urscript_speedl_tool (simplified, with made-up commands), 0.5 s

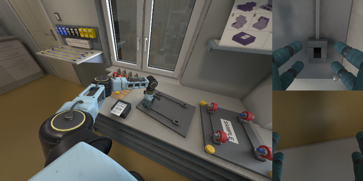R 326 691 -233, 0 100 0, 57 -1 82, 112, tips 19 -66 131, 19 66 131, -19 66 131, -19 -66 131. L 99 569 486, 0 100 0, -61 0 -79, 46, tips 19 32 131, 19 -31 131, -19 -31 131, -19 31 131. Base. Head 44 41. Camera 1290, 0 65 76, 100 0 0

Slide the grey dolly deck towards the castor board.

right: speedl(in_tool([0.000, 0.000, 0.000, 0.00, 0.00, 0.00]), a=5)
right: rq_move(0)
right: set_thumb([0.000, 0.000, 0.000])
right: set_index([0.000, 0.000, 0.000])
right: set_middle([0.000, 0.000, 0.000])
right: set_ring([0.000, 0.000, 0.000])
left: speedl(in_tool([0.001, -0.001, 0.025, 0.00, 0.00, 0.00]), a=5)
left: rq_move(146)
left: set_thumb([0.000, 0.000, 0.000])
left: set_index([0.000, 0.000, 0.000])
left: set_middle([0.000, 0.000, 0.000])
left: set_ring([0.000, 0.000, 0.000])
set_base([0.000, 0.000, 0.000])
set_head([0.00, 0.00])
